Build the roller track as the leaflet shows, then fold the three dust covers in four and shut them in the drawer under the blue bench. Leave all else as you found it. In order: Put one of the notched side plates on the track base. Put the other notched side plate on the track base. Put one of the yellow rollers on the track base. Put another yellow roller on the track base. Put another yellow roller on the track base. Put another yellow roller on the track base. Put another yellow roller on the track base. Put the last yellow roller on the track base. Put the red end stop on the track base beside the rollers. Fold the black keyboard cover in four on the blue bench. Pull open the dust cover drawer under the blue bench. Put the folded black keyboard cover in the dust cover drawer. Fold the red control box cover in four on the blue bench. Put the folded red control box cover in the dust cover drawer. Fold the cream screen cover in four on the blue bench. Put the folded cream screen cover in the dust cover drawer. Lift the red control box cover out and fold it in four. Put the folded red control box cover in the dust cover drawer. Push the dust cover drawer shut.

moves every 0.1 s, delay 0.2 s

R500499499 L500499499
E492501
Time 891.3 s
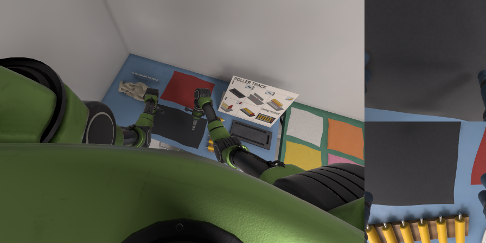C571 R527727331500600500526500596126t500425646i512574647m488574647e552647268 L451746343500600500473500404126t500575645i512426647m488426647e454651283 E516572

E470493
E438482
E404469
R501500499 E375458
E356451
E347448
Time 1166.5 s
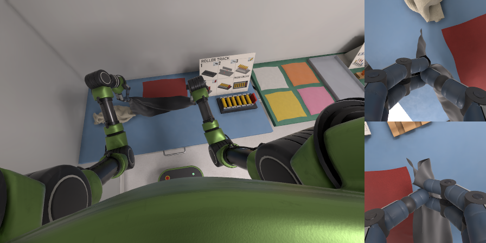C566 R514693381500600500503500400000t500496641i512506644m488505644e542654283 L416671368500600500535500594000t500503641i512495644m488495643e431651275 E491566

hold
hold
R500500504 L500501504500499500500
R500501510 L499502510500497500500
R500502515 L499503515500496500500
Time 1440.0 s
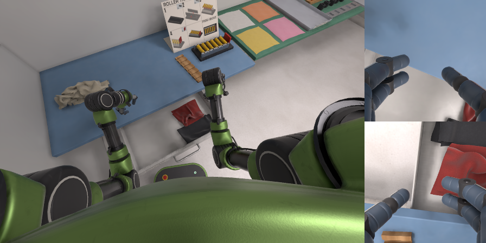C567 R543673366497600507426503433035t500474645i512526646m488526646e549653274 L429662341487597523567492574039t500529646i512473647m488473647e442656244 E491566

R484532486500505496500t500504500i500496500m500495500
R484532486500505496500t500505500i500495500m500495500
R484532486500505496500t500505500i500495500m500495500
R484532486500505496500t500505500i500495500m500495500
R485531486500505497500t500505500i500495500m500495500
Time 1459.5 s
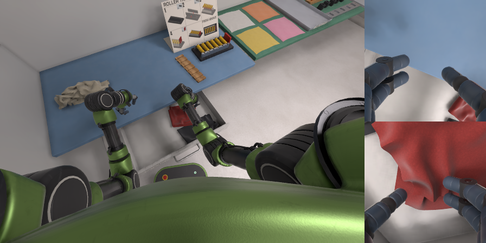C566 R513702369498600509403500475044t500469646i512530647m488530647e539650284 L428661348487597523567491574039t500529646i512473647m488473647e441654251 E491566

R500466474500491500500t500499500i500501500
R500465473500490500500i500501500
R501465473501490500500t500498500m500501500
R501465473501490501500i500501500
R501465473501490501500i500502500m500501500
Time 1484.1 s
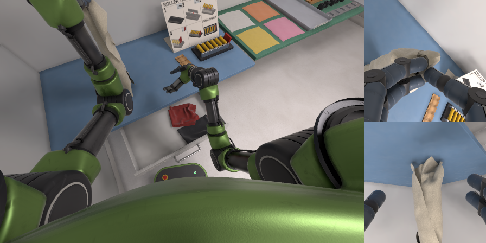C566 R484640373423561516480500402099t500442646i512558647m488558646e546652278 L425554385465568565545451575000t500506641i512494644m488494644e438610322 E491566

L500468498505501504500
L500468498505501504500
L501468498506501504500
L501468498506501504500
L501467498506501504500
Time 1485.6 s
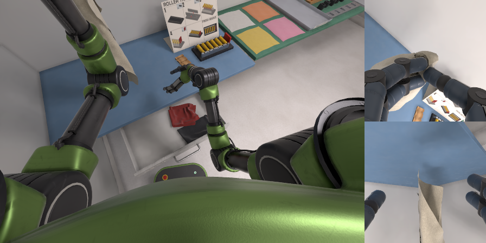C566 R484640373423561516480500402099t500442646i512558647m488558646e546652278 L425526385460553574551446567000t500506641i512494644m488494644e439592331 E491566

hold
hold
hold
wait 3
R490504503500501502500t500503499i500496499m500496500
R479509507501502504500m500494500
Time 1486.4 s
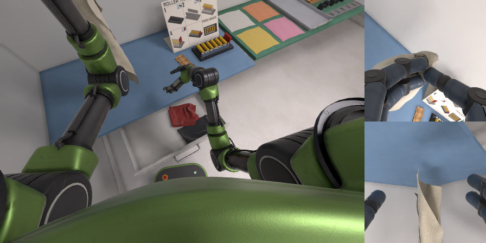C566 R484640373423561516480500402099t500442646i512558647m488558646e546652278 L426526385460553575551446566000t500506641i512494644m488494644e439592331 E491566

R470513510501503505500t500504500i500496500
R466515512502503506500t500506500i500494500m500494500
R465515512502503506500t500506500i500494500m500494500
R465515512502503507500t500508500i500491500m500494500
R465515512502503507500i500494500m500494500
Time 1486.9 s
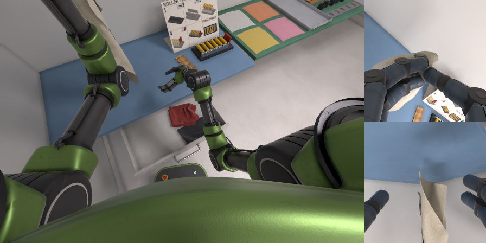C566 R476644377420557519477500403086t500448645i512551646m488550646e545652278 L426526385460553575551446566000t500506641i512494644m488494644e439592331 E491566

R465515513502503507500t500509500i500491500m500494500
R465515512502503506500t500505500i500495500m500494500
R466515512502503506500t500505500i500495500m500495500
R468515511502503505500t500505500i500495500m500495500
R470514510501502504500t500505500i500495500m500495500
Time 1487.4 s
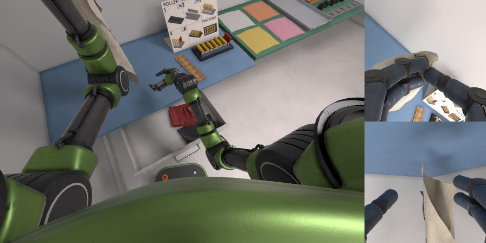C566 R462650382416549523473500404067t500458645i512541646m488542646e542652280 L426526385460553575551446566000t500506641i512494644m488494644e439592331 E491566

R472513508t500505500i500495500m500495500
R474512507t500505500i500495500m500495500
R476512506t500501500i500499500m500500501
R476512506t500507499i500495500m500495500
R476512506t500503500i500497500m500497500
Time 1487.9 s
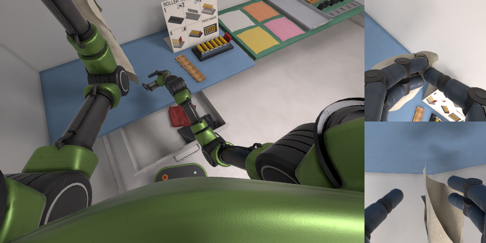C566 R450655387415545525471500404053t500465645i512534646m488535646e538650283 L426526385460553575551446566000t500506641i512494644m488494644e439592331 E491566

R478511506t500508499i500494499m500494499
R484508504t500516496i500487497m500487497
R491504502t500499500i500500501m500499500
Ri500504501
hold
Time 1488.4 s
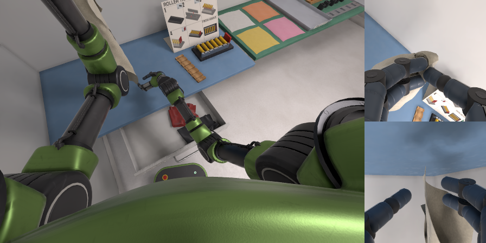C566 R442660389415546525471500404031t500477643i512525645m488526645e533648287 L426526385460553575551446566000t500506641i512494644m488494644e439592331 E491566

Rt500496501
hold
R499500499
R494502501t500505500i500496500m500497500
R488505502t500503500i500497500
R484507504t500506499i500496500m500496500
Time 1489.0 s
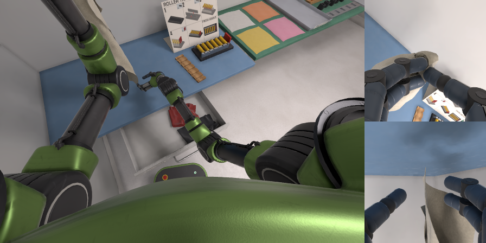C566 R441660389415546525471500404045t500468645i512531646m488530646e532648287 L426526385460553575551446566000t500506641i512494644m488494644e439592331 E491566

R482508504t500514496i500489498m500489498
R483507504t500501500i500499500m500499500
R486506503t500507499i500493499m500494499
R488505502t500499502i500499501m500499501
R490505502t500505499i500496499m500496499
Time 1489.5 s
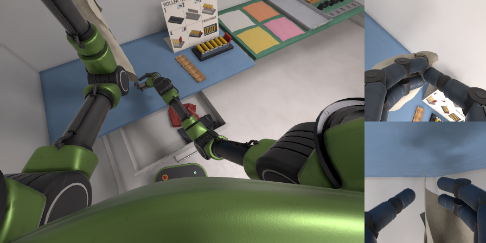C566 R435663391415546525471500404028t500478644i512523646m488523646e529646290 L426526385460553575551446566000t500506641i512494644m488494644e439592330 E491566

R493503501t500514495i500488497m500488497
Rt500502500i500498500m500499500
Rt500494503i500503502m500503502
hold
hold
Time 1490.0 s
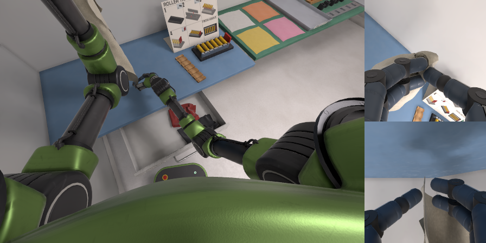C566 R432665392415546525471500404013t500486643i512516645m488516645e527644292 L426526385460553575551446566000t500506641i512494644m488494644e439592330 E491566

hold
Rt500499500
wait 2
Rt500503499i500498499m500498499
Rt500511497i500492498m500492498
Rt500504499i500497499m500497499
Rt500510496i500491497m500492497
Rt500500501i500499500m500500501
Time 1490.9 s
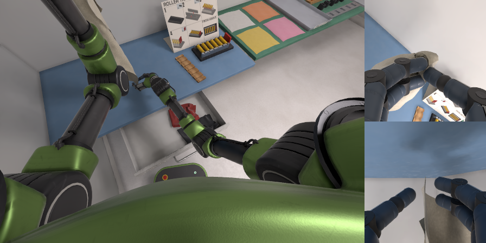C566 R432665392415546525471500404019t500482645i512518646m488518646e527644292 L426526385460553575551446566000t500506641i512494644m488494644e439592331 E491566

Rt500506498i500495499m500495499
Rt500496502i500503502m500502502
Rt500505498i500496499m500496499
Rt500497503i500501502m500500502
Rt500504499i500497499m500496499
Rt500497502i500501501m500501501
Ri500501501
Rt500499501i500501501m500501501
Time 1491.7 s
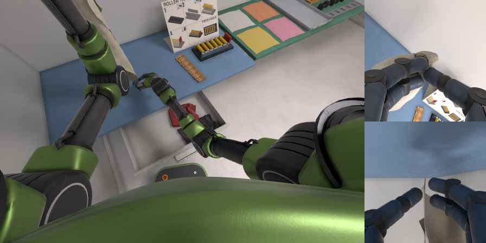C566 R432665392415546525471500404005t500489644i512512645m488511646e527644292 L426526385460553575551446566000t500506641i512494644m488494644e439592330 E491566

Rt500509496i500493497m500493497
Rt500502499i500498499m500499499
Rt500509496i500492497m500493497
Rt500497503i500501502m500501502
Rt500501500i500499500m500499500
Rt500509496i500493497m500493497
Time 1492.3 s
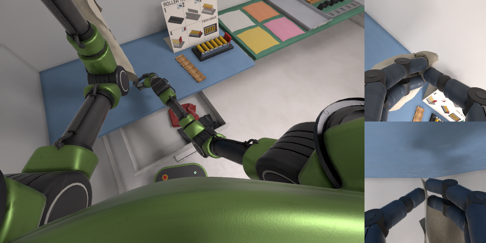C566 R432665392415546525471500404000t500494642i512507644m488508644e527644292 L426526385460553575551446566000t500506641i512494644m488494644e439592330 E491566

Rt500497501i500502501m500501501
Rt500497503i500500502m500500502
Rt500494503m500499502
Rt500497501i500497501m500497501
Ri500496500m500495500
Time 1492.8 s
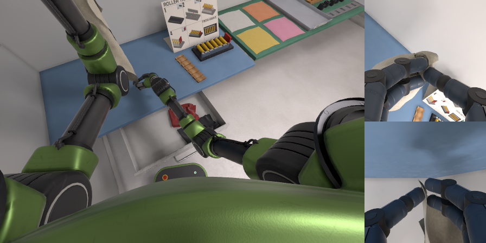C566 R432665392415546525471500404000t500491645i512508646m488508646e527644292 L426526385460553575551446566000t500506641i512494644m488494644e439592330 E491566

Ri500495500m500495500
Rt500505498i500496498m500496498
Rt500517492i500488494m500488494
Rt500527485i500481489m500481489
Rt500528482i500480488m500479487
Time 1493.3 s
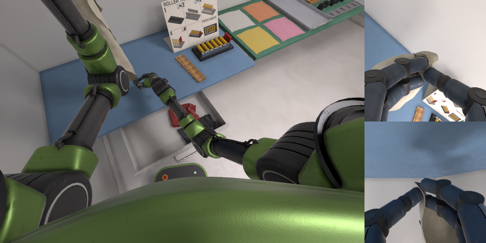C566 R432665392415546525471500404000t500490645i512503646m488503646e527644292 L426526385460553575551446566000t500506641i512494644m488494644e439592330 E491566

Rt500525483
Rt500524484
hold
hold
hold
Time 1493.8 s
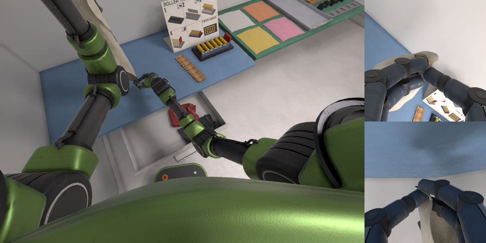C566 R432665392415546525471500404000t500495643i512500644m488501645e527644292 L426526385460553575551446566000t500506641i512494644m488494644e439592330 E491566

hold
hold
R505491501502500499500 L495501496
R509484502504501498500 L490503494
R513478504505501497500 L485505492499500499500
R514476504506501496500 L484505491
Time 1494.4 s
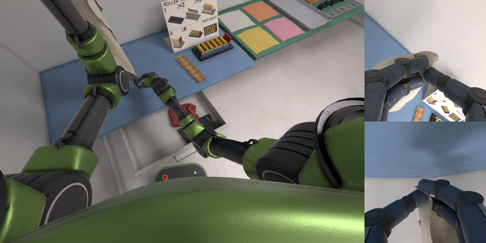C566 R432664392415546526471501404000t500495643i512500644m488501645e527644292 L425526385460553575551446566000t500506641i512494644m488494644e439592330 E491566

R514475504506501496500 L483505491
R514475504506501496500 L483505491499500500500
R515475504506501496500 L483505491499500500500
R515474504506501496500 L483505491
R515474504506501496500 L482506490498500499500
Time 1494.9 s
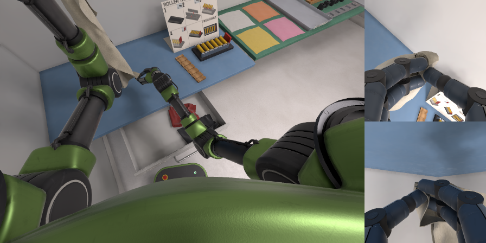C566 R437655394418548531470509405000t500495643i512500644m488502645e528645291 L418529382460554574551446567000t500506641i512494644m488494644e433594329 E491566

R516474505506500496500 L481508489
R517473505506500495500 L479511488498500499500
R518471506506500493500 L476513487497501499500
R519470506506501492500 L474516486497501499500
R521469507507501492500 L471517484496501499500
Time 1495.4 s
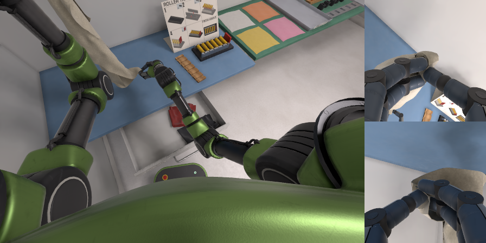C566 R443645396421550535470519406000t500495643i512500644m488502645e530645292 L411532379461556573550447568000t500506641i512494644m488494644e425595327 E491566

R521469508507501492500 L470519483
R522469508507500492500 L470519483496500499500
R521469507507500492500 L471519483496500499500
R522469507506501491500 L471519484496501499500
R522469507507501492500 L470519484496501499500
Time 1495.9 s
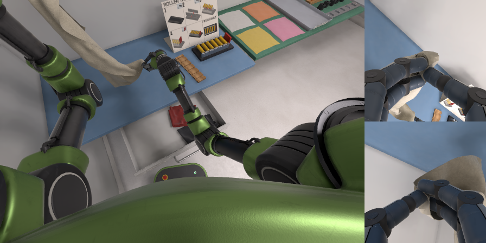C566 R453632398427555540472530409000t500495643i512500644m488502645e531642293 L401537371462560570550450570000t500506641i512494644m488494644e415598320 E491566

R522468508507501492500 L470519483497501499500
R522469508507500492500 L470519483497500499500
R522469508506500492500 L471519483497500499500
R522469507506501491500 L472520484496500499500
R520468506507501492500 L473521485496501499500
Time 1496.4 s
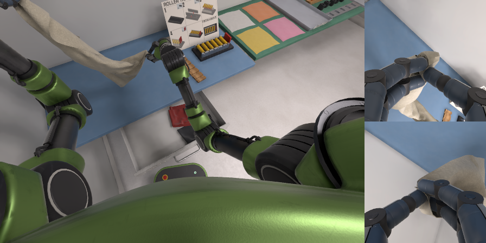C566 R461620402434559546476541412000t500496642i512500644m488502645e531640297 L389545365463564568550452572000t500506641i512494644m488494644e404603312 E491566

R518467505507501492500 L475524485496501499500
R516465504506500493500 L477527486496501499500
R514463504506500493500t500523485 L479530487496501499500
R512462503506500494500 L481532488496501499500
R511462503506500494500 L482533489496501499500
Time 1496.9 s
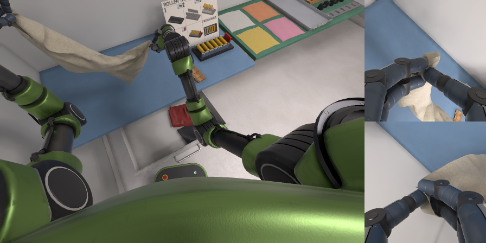C566 R468607404440562552480551416000t500496642i512500644m488502645e530637302 L378555360465568564550455574000t500506641i512494644m488494644e397609303 E491566

R511462503506500494500 L482533489496501499500
R511461503506499494500 L482533489495501499500
R511462502506499494500 L482533489495501499500
R511461502506499494500 L482533489495501499500
R511462502506500494500 L483533489496501499500
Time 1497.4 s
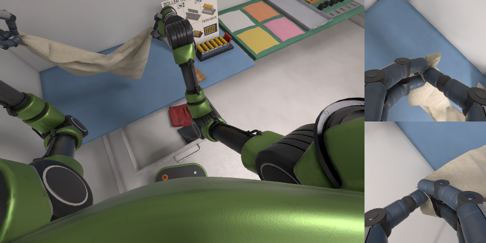C566 R472593406446562556485559420000t500496642i512500644m488502645e528632308 L371568356467572561550459576000t500506641i512494644m488494644e395617293 E491566

R512461502506500494500 L483533489496501499500
R511463502506500495500 L483531489496501499500
R509473501 L488523492497501499500
R506484501
R502494500501500499500
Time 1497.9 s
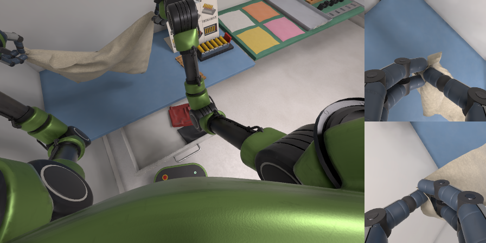C566 R476578407450561561490566426000t500496642i512500644m488502645e525626315 L363581352469576557551463578000t500506641i512494644m488494644e396624285 E491566

hold
R501499499t500522486
hold
hold
hold
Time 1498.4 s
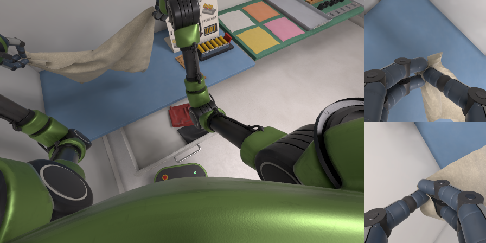C566 R477576408451561562491567426000t500497642i512500644m488502645e525625316 L362583352469577556551463578000t500506641i512494644m488494644e397626283 E491566

R502500499
L502499498
hold
hold
hold
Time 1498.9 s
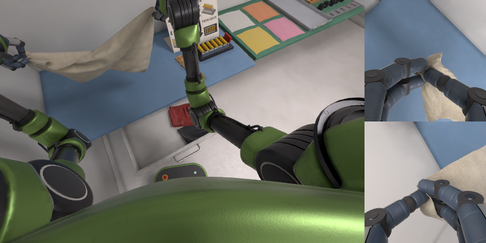C566 R477576408451561562491567426000t500497642i512500644m488502645e525625316 L362583352469577556551463578000t500506641i512494644m488494644e396626283 E491566

hold
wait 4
R495497494 L497507507
R488496489 L493516515
R482495485 L489523522501500500500
R479495483 L488526524
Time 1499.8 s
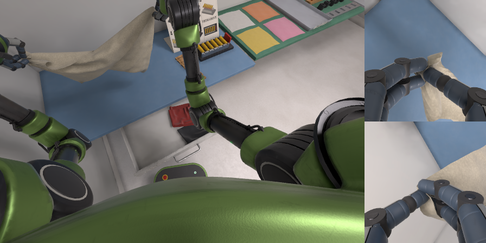C566 R477576408451561562491567426000t500497642i512500644m488502645e525625316 L362584352469577556551463578000t500506641i512494644m488494644e397626283 E491566

R479494483 L487526525
R479494482 L487526525501499501500
R480494483 L487526525
R479495482 L488526525502499501500
R479494483 L488526525
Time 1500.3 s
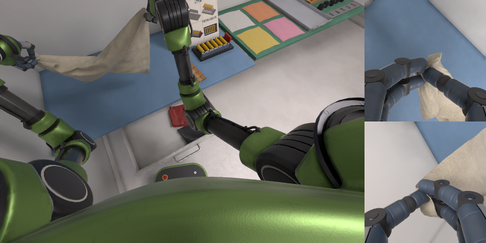C566 R469574402451561562491567426000t500497642i512500644m488502645e520624314 L357594361469576557551463578000t500506641i512494644m488494644e401629283 E491566

R478494483 L488527525
R478494483 L487527524
R479495483 L487527525501500501500
R479495482 L489526525502500501500
R479495482 L492526526
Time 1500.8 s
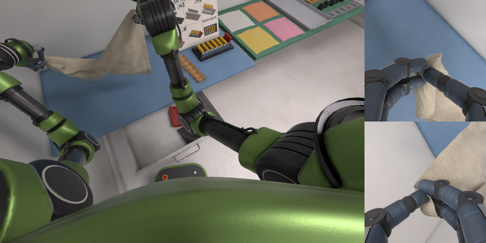C566 R460573396451561562491567426000t500497642i512500644m488502645e514623311 L352604371469575558550462577000t500506641i512494644m488494644e403630283 E491566

R479495482 L497527527
R478495483500501501500 L502527529502500501500
R478495483 L507528530502501501500
R478495483500502502500 L511528531503502501500
R478495483 L513528531
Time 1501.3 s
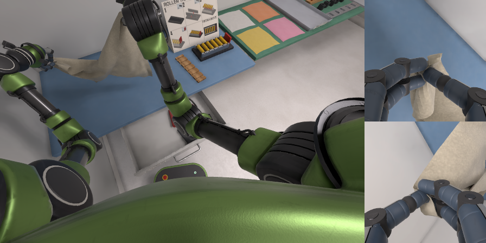C566 R451571389451561562491567426000t500497642i512500644m488502645e508622308 L348615382468574559551461577000t500506641i512494644m488494644e405631284 E491566

R477495483 L514528531503502501500
R477495483500501501500 L514528532
R478496483499502502500 L514528532503501501500
R478496482 L514528532502501501500
R478496482500502502500 L514528531503501501500
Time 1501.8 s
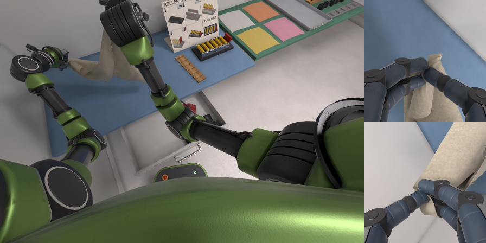C566 R442569383451560563488567427000t500497642i512500644m488502645e502620304 L352627395469572562553459574000t500506641i512494644m488494644e409632286 E491566

R478495482 L514528531502502501500
R477495483500502501500 L514528531503502501500
R477495483500502501500 L514528532
R477495483 L514528532502501501500
R477496483500501502500 L514528532502501501500
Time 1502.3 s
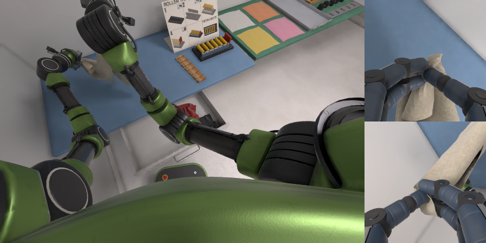C566 R433568377452560564485566427000t500497642i512500644m488502645e496618299 L357638408470570564555458572000t500506641i512494644m488494644e412630290 E491566

R478495483500501502500 L513527531503502501500
R478496482500501502500 L514528531
R479496483500502502500 L513527529502502501500
R485497487 L510519521
hold
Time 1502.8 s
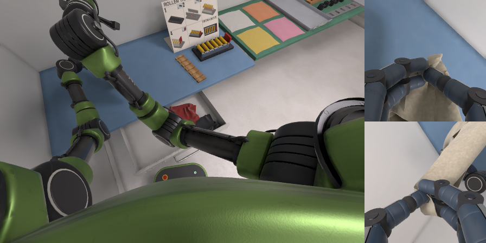C566 R423567371452559565482566427000t500497642i512500644m488502645e491615295 L362650421470568567556456570000t500506641i512494644m488494644e413626296 E491566

L503503503
hold
hold
hold
hold
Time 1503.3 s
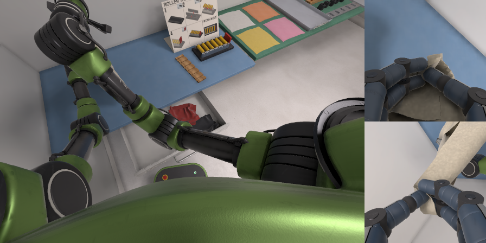C566 R419566368452559565481566427000t500497642i512500644m488502645e489614293 L364655426471567568557456569000t500506641i512494644m488494644e413623300 E491566

hold
hold
hold
hold
hold
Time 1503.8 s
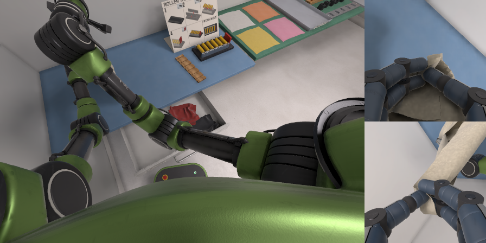C566 R419566368452559565481566427000t500497642i512500644m488502645e489614293 L364655426471567568557456569000t500506641i512494644m488494644e413623300 E491566

hold
hold
L502500500t500482490i500515493m500515493
Lt500493497i500505498m500504498
L502501500t500507503i500493502m500492502
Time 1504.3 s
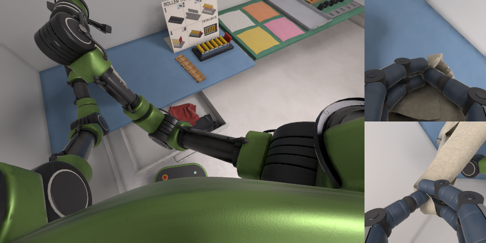C566 R419566368452558565481566427000t500497642i512500644m488502645e489614293 L364655426471567568557456569000t500506641i512494644m488494644e413623300 E491566

L501501499t500512504i500489503m500489503
L501502499t500520504i500482502m500483502
L501502498t500509502i500492501m500492501
L501502498t500510500i500490500m500490500
Lt500504500i500496500m500496500
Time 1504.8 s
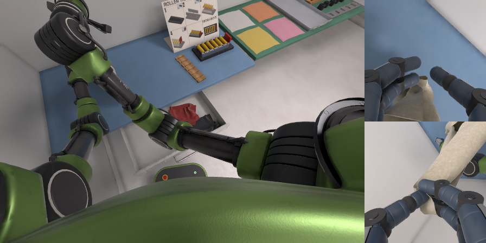C566 R419566368452558565481566427000t500497642i512500644m488502645e489614293 L364656427471567568557456569017t500518645i512484646m488483647e413623300 E491566

L501500498t500511500i500488500m500489500
L502498496t500504500i500496500m500496500
L502494492t500509500i500490500m500490500
L502488487t500504500i500496500m500496500
L501483482t500508500i500492500m500492500
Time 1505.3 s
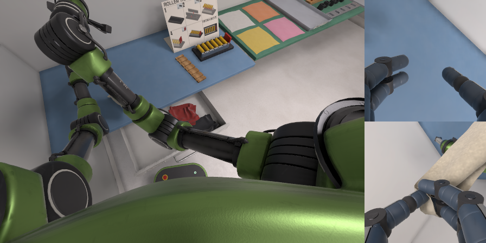C566 R419566368452558565481566427000t500497642i512500644m488502645e489614293 L364657426471567568557456569042t500530645i512471646m488471647e413623300 E491566

L501479478t500504500i500496500m500496500
L501477477t500507500i500493500m500493500
L501477476t500503500i500496500m500496500
L502477473500500501500t500506500i500494500m500494500
L503478468500501501500t500504500
